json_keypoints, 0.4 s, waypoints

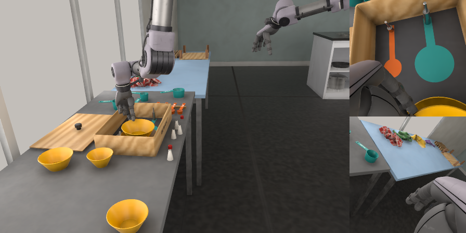R 311 -368 340, 0 0 -100, 100 0 0, 96, tips 15 -12 123, 26 105 124, 5 106 125, -16 106 122, -40 102 103. L 315 318 103, -54 -3 -84, -84 5 54, 0, tips 16 -40 124, 21 -53 125, 5 -50 125, -12 -43 55, -28 -40 50. Base. Camera -799 551 573, 86 -34 -38, -38 -92 -4
{"right": {"points": [311.2, -367.9, 460.3, 253.3, -367.9, 340.2, 369.3, -367.9, 340.3], "thumb": [15.0, -12.0, 123.1], "index": [25.9, 105.4, 124.4], "middle": [5.0, 106.3, 125.3], "ring": [-16.1, 106.2, 121.7], "little": [-39.7, 102.0, 103.2]}, "left": {"points": [380.4, 321.8, 203.7, 306.9, 318.3, 108.4, 323.7, 317.3, 97.5], "thumb": [15.6, -39.8, 123.8], "index": [20.9, -52.6, 125.2], "middle": [5.0, -50.1, 124.9], "ring": [-11.8, -42.8, 55.4], "little": [-27.7, -40.0, 50.5]}, "base": [0.0, 0.0, 0.000]}

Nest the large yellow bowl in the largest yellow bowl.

{"right": {"points": [311.2, -368.0, 460.4, 253.3, -368.1, 340.4, 369.3, -368.0, 340.5]}, "left": {"points": [379.6, 325.7, 179.1, 306.3, 320.3, 83.7, 323.1, 319.1, 73.0], "thumb": [19.3, -67.9, 109.8], "index": [19.9, -36.6, 118.0], "middle": [5.0, -35.8, 116.0], "ring": [-11.7, -42.8, 55.3], "little": [-27.5, -40.1, 50.4]}, "base": [-0.1, 0.0, 0.000]}
